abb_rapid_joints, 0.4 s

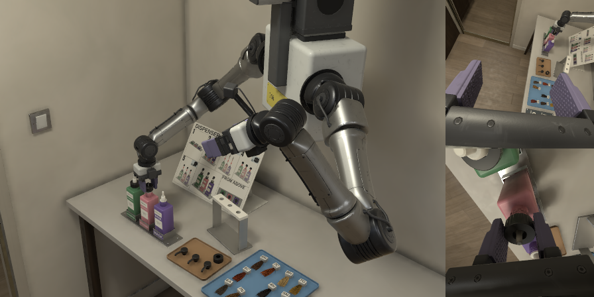R joints 16 48 -41 74 53 -65 -91, 418 -456 191, 0 0 -100, -97 -25 0, 37. L joints 21 58 23 125 -70 88 -14, 389 354 779, 43 -75 -51, -86 -51 3, 94. Torso joints 762. Base. Camera 743 1351 1313, -29 -84 -46, -95 33 1
T_ROB_R: MoveAbsJ [15.8,47.9,-40.6,73.9,52.7,-64.9,-90.8], vmax, fine, tool0;
T_ROB_R: g_MoveTo 37.2;
T_ROB_L: MoveAbsJ [21.1,58.0,23.1,124.5,-70.0,88.0,-14.1], vmax, fine, tool0;
T_ROB_L: g_MoveTo 94.0;
Set_torso [762.5];
Set_base [0.0,0.0,0.0];

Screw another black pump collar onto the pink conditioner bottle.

T_ROB_R: MoveAbsJ [15.8,47.0,-40.9,72.2,52.1,-63.5,-91.3], vmax, fine, tool0;
T_ROB_R: g_MoveTo 32.3;
Set_base [-0.1,0.1,0.0];
